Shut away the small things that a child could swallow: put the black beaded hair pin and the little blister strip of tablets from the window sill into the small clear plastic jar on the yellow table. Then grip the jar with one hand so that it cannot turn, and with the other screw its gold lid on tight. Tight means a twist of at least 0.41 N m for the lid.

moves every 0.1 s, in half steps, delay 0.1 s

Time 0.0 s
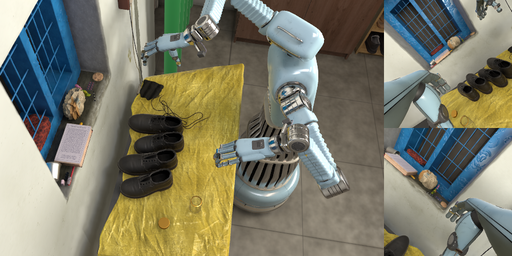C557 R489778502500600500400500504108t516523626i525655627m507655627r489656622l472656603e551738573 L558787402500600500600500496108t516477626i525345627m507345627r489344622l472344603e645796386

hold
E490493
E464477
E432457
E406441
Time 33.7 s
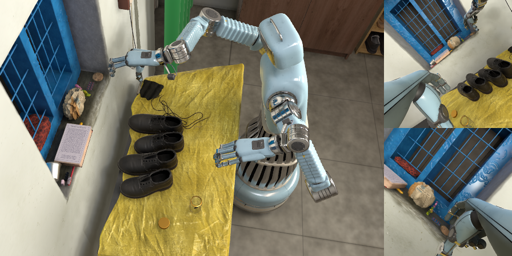C557 R455786490474597501403474503092t516535627i526643627m507643627r491563572l479560562e534770556 L558787402500600500600500496108t516477626i525345627m507345627r489344622l472344603e636801384

R491504502
R475510499499500502500
R455520498
R440528498501500504500
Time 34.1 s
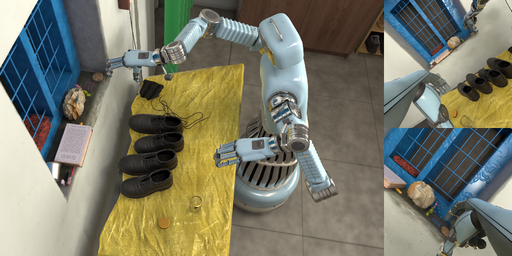C557 R450787490474597501404474503092t516535627i526643627m507643627r491563572l479560562e534772555 L558787402500600500600500496108t516477626i525345627m507345627r489344622l472344603e636802384

R432532498
R430532497501500504500
R428532496500500506500
R428530496
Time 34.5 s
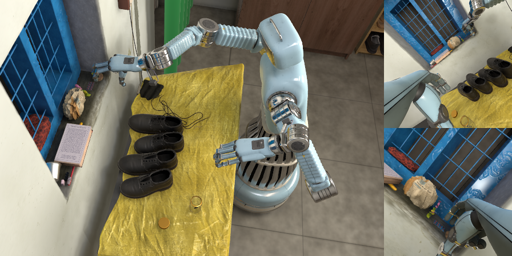C557 R436794489472596501404472503092t516535627i526643627m507643627r491563572l479560562e533777547 L558787402500600500600500496108t516477626i525345627m507345627r489344622l472344603e636802384

R440530498498500506500
R461526497
R479524500501500504500
R492522500
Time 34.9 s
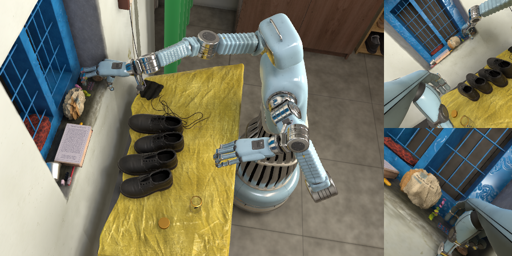C557 R425800489470596501405470503092t516535627i526643627m507643627r491563572l479560562e534782534 L558787402500600500600500496108t516477626i525345627m507345627r489344622l472344603e636802384

R500518500
R508508500
R515500500500494500500
R522498502500488500500e491496562
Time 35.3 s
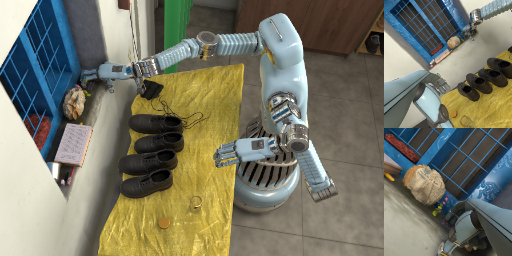C557 R425804489469595501405469503092t516535627i526643627m507643627r491563572l479560562e533784535 L558787402500600500600500496108t516477626i525345627m507345627r489344622l472344603e636802384

R530500504498482499500e488496578
R534502505498478499500
R534500505501476498500
R534500505501476498500
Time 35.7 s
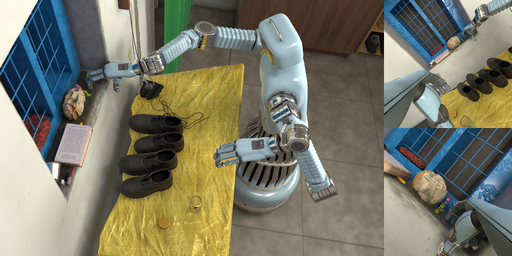C557 R430804489469595497405468492092t516535627i526643627m507643627r491563572l479560562e531784550 L558787402500600500600500496108t516477626i525345627m507345627r489344622l472344603e636802384

R532500503500480500500
R529500502499488498500
R523500500499492498500
R515500500
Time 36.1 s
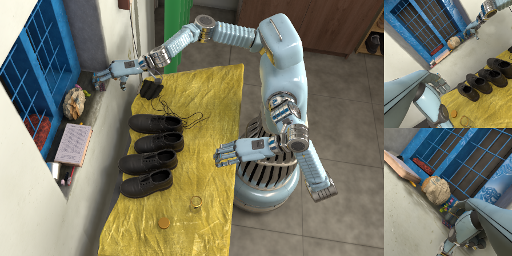C557 R438804489470595493408469478092t516535627i526643627m507643627r491563572l479560562e531785561 L558787403500600500600500496108t516477626i525345627m507345627r489344622l472344603e636802384

R508500502
R504500501
hold
hold
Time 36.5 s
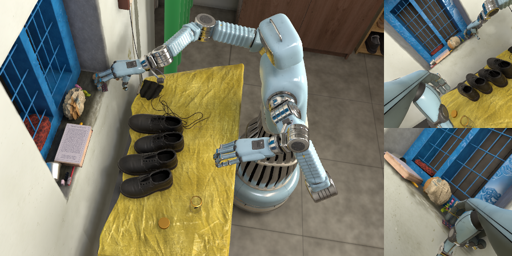C557 R439804490470595492408469477092t516535627i526643627m507643627r491563572l479560562e532785563 L558787402500600500600500496108t516477626i525345627m507345627r489344622l472344603e636802384

R500498500
R502498501
hold
R504498501
hold
R499494502
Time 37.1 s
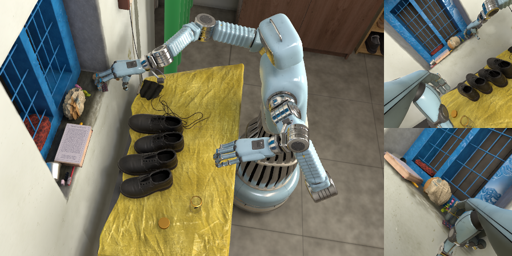C557 R440804489470595492408469477092t516535627i526643627m507643627r491563572l479560562e532785563 L558787402500600500600500496108t516477626i525345627m507345627r489344622l472344603e636802384

R498482501
R496476499499500502500t500498500m500499500
R499486498499500510500t500500501i500498500m500498500r500500499l501501499
R498498499498500514500t500503500i500495500m500495500r499500500l501501500
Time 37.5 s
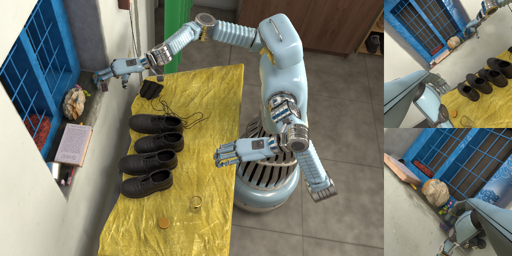C557 R439801489470595492408469477092t516535627i526643627m507643627r491563572l479560562e532783563 L558787402500600500600500496108t516477626i525345627m507345627r489344622l472344603e636802384

R498506501496500515500m500495500
R498506499496498515500t500508500i500495500m500495500l500500501e500516515
R501506498496498515500t500498499i500498500m500498500
R501504498495500517500t500501500i500496500m500496500r500500498l501500499
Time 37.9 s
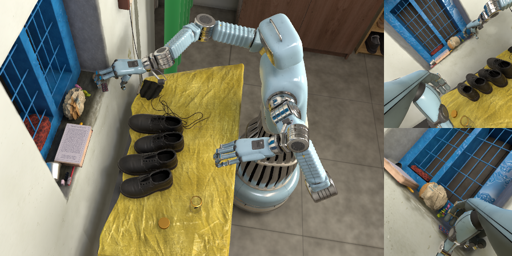C557 R438801489459591490412458478083t516538627i526638627m507638627r490563572l479561562e532787565 L558787402500600500600500496108t516477626i525345627m507345627r489344622l472344603e636802384

R498504499495500517500t500505500i500495500m500495500r501500500l501500500
R498504499496500515500t500511501i500495500m500495500
R501504498496500515500t500505500i500495500m500495500r500500501
R501504498496498515500t500505500i500495500m500495500
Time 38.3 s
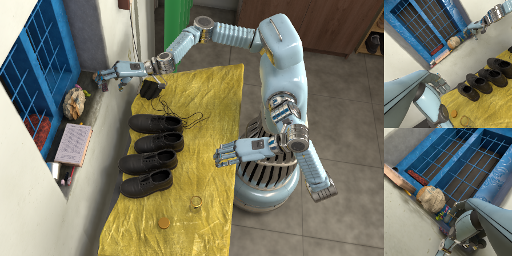C557 R437802489448585487418447479072t516544628i526633627m507633627r491563571l479561562e532792567 L558787402500600500600500496108t516477626i525345627m507345627r489344622l472344603e636802384

R498502499496498515500t500505500i500495500m500495500
R498502499496500515500i500495500m500495500
R499502498496500515500t500505500i500495500m500496500e502522501
R499502498496500515500t500505500i500495500m500495500
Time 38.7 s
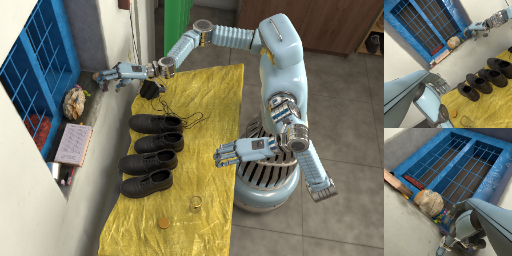C557 R436802488439578484425437480060t516550628i526627627m507627627r491563572l479561562e532798568 L558787402500600500600500496108t516477626i525345627m507345627r489344622l472344603e636802384

R500502500496500515500t500505500i500496500m500496500
R500502500496500515500t500505499i500495500m500495500
R499500498495498517500t500504499i500496500m500496500
R499500498495498517500t500505499i500495500m500495500
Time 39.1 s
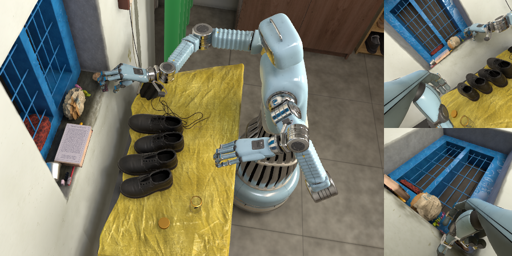C557 R436802488431570482433428482049t516556628i526621627m507622627r491563572l479561562e532804568 L558787402500600500600500496108t516477626i525345627m507345627r489344622l472344603e636802384

R500502500496500515500t500501500i500499500m500500501
R500500500496500515500t500502500i500498500m500498500r500500498l501500499
R500500500496500515500t500504499i500495500m500495500r500500499l501500500
R501500498496500515500m500495500
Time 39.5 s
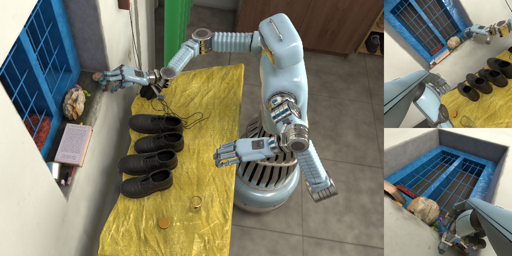C557 R435802487423560479442420484041t517560627i526618627m506619627r491563572l479561562e533810567 L558787402500600500600500496108t516477626i525345627m507345627r489344622l472344603e636802384

R501500498495500517500t500505499i500495500m500495500r500500501
R500500500495500517500t499505501i500495500m500495500
R500498500496500515500t499505500i500495500m500495500e501514490
R501500498496500513500i500496500m500495500
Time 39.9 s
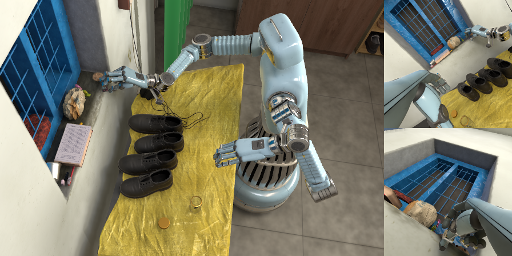C557 R435801487416549477452413487028t517567627i526611627m506612627r491563572l480561562e534816565 L558787402500600500600500496108t516477626i525345627m507345627r489344622l472344603e636802384

R501506498t500502501i500499500m500499500r500500499
R500510500t500500502i500499500m500498500
Rt500500501m501500500
Rt500500499i500498500m500498500l500500499
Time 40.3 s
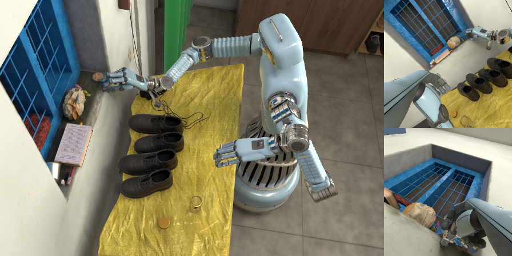C557 R435802486413544477458410488020t516572627i526608627m506608627r491563572l480561562e534818563 L558787402500600500600500496108t516477626i525345627m507345627r489344622l472344603e636802384

Rt500506499i500496500m500497500r499500500l500500501
Rt500506498i500495500m500495500
Rt500503499i500495500m500495500l501500501
Rt500499499i500495500m500495500
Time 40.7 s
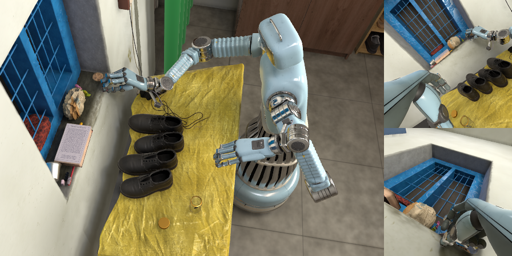C557 R435802486413544477458410488013t516576627i526604627m507605627r490563572l479560563e534818563 L558787402500600500600500496108t516477626i525345627m507345627r489344622l472344603e636802384

Rt500498500i500495500m500495500
Ri500495500m500495500
Rt500504500i500495500m500495500
Rt500505500i500495500m500501500
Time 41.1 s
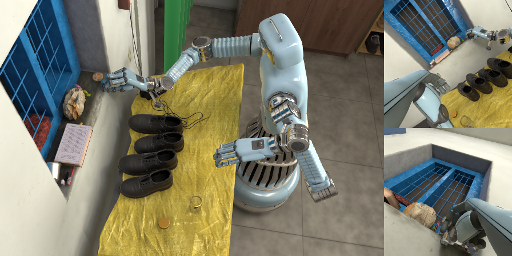C557 R435802486413544476458410488008t516575626i526599627m507600627r490563572l479560563e534818563 L558787402500600500600500496108t516477626i525345627m507345627r489344622l472344603e636802384

Ri499500500m500501500
Rt500501499i499498499m500498499r500500499l501500500
Rt501502499i499497499m500495499r500500497l501500497
R499502502t501503498i499495498m500494498r500500496l501500496
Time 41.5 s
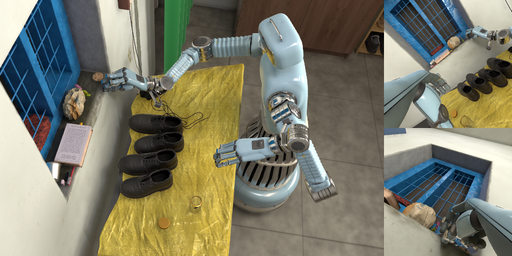C557 R435802486413544476458410488004t516578627i526598628m507600628r490563572l479560563e534818563 L558787402500600500600500496108t516477626i525345627m507345627r489344622l472344603e636802384

hold
Rm499496499r500500496l501500496
R500504500i499496499r500500496
Rr500500496l501500497
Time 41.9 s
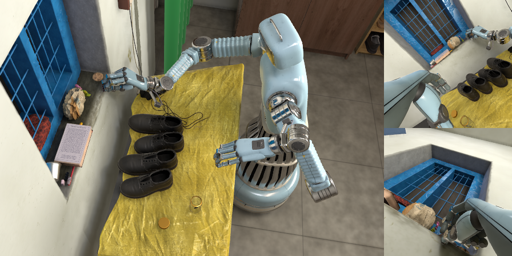C557 R435802486413543476458410489003t516578626i526597627m507598627r491562568l479561558e534818563 L558787402500600500600500496108t516477626i525345627m507345627r489344622l472344603e636802384

Rr500500496l500500497
hold
Rr499500496l500500497
hold
